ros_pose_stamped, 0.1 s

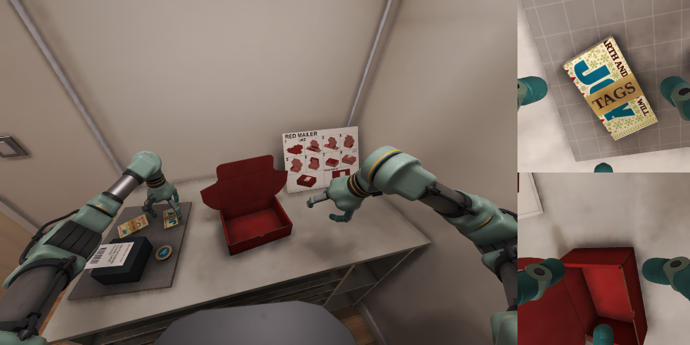R 461 -243 220, 43 17 -89, -82 49 -30, 69, tips 0 -42 146, 36 21 147, -37 21 147. L 610 318 72, 0 0 -100, -37 93 0, 98, tips 0 57 147, 49 -29 147, -49 -29 147. Base. Camera 114 -7 633, 79 -7 -62, -9 -100 0
right_pose: {position: {x: 0.4609, y: -0.2434, z: 0.2201}, orientation: {x: -0.504, y: 0.830, z: -0.039, w: 0.235}}
right_gripper: {position: 0.0686}
right_thumb: {thumb_x: 0.0000, thumb_y: -0.0422, thumb_z: 0.1462}
right_index: {index_x: 0.0365, index_y: 0.0210, index_z: 0.1465}
right_middle: {middle_x: -0.0371, middle_y: 0.0209, middle_z: 0.1469}
left_pose: {position: {x: 0.6102, y: 0.3180, z: 0.0715}, orientation: {x: 0.189, y: -0.982, z: 0.000, w: 0.001}}
left_gripper: {position: 0.0976}
left_thumb: {thumb_x: 0.0000, thumb_y: 0.0569, thumb_z: 0.1470}
left_index: {index_x: 0.0490, index_y: -0.0286, index_z: 0.1471}
left_middle: {middle_x: -0.0490, middle_y: -0.0286, middle_z: 0.1469}
base: {forward: 0.0000, left: 0.0000, turn_left: 0.000}

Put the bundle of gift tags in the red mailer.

right_pose: {position: {x: 0.4605, y: -0.2436, z: 0.2203}, orientation: {x: -0.504, y: 0.830, z: -0.039, w: 0.235}}
right_gripper: {position: 0.0687}
right_thumb: {thumb_x: 0.0000, thumb_y: -0.0423, thumb_z: 0.1461}
right_index: {index_x: 0.0366, index_y: 0.0210, index_z: 0.1465}
right_middle: {middle_x: -0.0373, middle_y: 0.0215, middle_z: 0.1468}
left_pose: {position: {x: 0.6098, y: 0.3175, z: 0.0677}, orientation: {x: 0.189, y: -0.982, z: 0.001, w: -0.001}}
left_gripper: {position: 0.0980}
left_thumb: {thumb_x: 0.0000, thumb_y: 0.0570, thumb_z: 0.1470}
left_index: {index_x: 0.0492, index_y: -0.0289, index_z: 0.1470}
left_middle: {middle_x: -0.0493, middle_y: -0.0288, middle_z: 0.1469}
base: {forward: 0.0000, left: 0.0001, turn_left: 0.000}
